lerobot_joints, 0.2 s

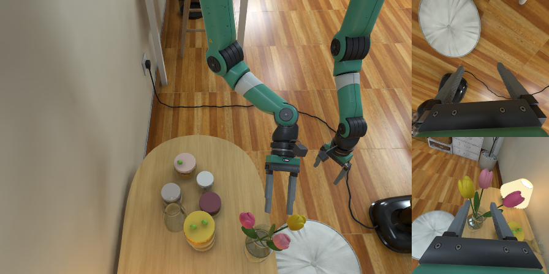R joints -41 4 76 120 53 66, 417 -59 277, 85 -18 -50, -8 -98 20, 48. L joints 2 -2 57 2 -51 118, 218 201 66, 9 -2 -100, -86 -51 -6, 80. Torso joints 97. Base. Camera 679 -256 991, -58 3 -81, 8 100 -2
{"right_j1.pos": -41.0, "right_j2.pos": 3.9, "right_j3.pos": 76.1, "right_j4.pos": 120.5, "right_j5.pos": 53.0, "right_j6.pos": 65.7, "right_grip.pos": 59, "left_j1.pos": 2.1, "left_j2.pos": -1.9, "left_j3.pos": 57.4, "left_j4.pos": 1.9, "left_j5.pos": -50.6, "left_j6.pos": 117.5, "left_grip.pos": 100, "t1.pos": 97.1, "forward.pos": 0.0, "left.pos": 0.0, "turn_left.pos": 0.0}

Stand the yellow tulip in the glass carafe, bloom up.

{"right_j1.pos": -49.3, "right_j2.pos": -2.7, "right_j3.pos": 94.0, "right_j4.pos": 124.0, "right_j5.pos": 66.0, "right_j6.pos": 59.9, "right_grip.pos": 59, "left_j1.pos": 2.1, "left_j2.pos": -1.9, "left_j3.pos": 57.4, "left_j4.pos": 1.9, "left_j5.pos": -50.6, "left_j6.pos": 117.6, "left_grip.pos": 100, "t1.pos": 97.1, "forward.pos": 0.0, "left.pos": 0.0, "turn_left.pos": 0.0}
